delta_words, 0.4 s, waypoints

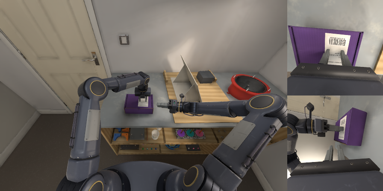R 105 585 452, -93 23 29, 30 94 19, 13. L -6 632 539, 0 100 7, 100 0 -3, 36. Base. Head 0 47. Camera 719, 0 73 68, 100 0 0

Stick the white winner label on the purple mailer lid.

R away 1 L up 7 away 34 tipaway 0 B500500500
